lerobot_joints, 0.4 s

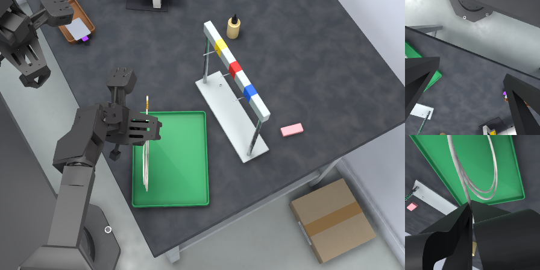R joints 54 20 83 -22 65 12, 406 -109 165, 40 -2 -91, -69 65 -32, 1. L joints 60 18 62 2 100 63, 274 83 277, -3 -1 -100, -5 100 -1, 66. Camera 282 -471 1105, 23 29 -93, 84 -54 3
{"right_j1.pos": 54.2, "right_j2.pos": 20.1, "right_j3.pos": 83.5, "right_j4.pos": -22.1, "right_j5.pos": 64.8, "right_j6.pos": 12.3, "right_grip.pos": 1, "left_j1.pos": 60.3, "left_j2.pos": 17.6, "left_j3.pos": 62.4, "left_j4.pos": 1.7, "left_j5.pos": 100.1, "left_j6.pos": 63.4, "left_grip.pos": 100}

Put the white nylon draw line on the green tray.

{"right_j1.pos": 49.7, "right_j2.pos": 29.8, "right_j3.pos": 74.8, "right_j4.pos": -20.7, "right_j5.pos": 71.1, "right_j6.pos": 4.3, "right_grip.pos": 0, "left_j1.pos": 60.3, "left_j2.pos": 17.6, "left_j3.pos": 62.4, "left_j4.pos": 1.7, "left_j5.pos": 100.1, "left_j6.pos": 63.4, "left_grip.pos": 100}
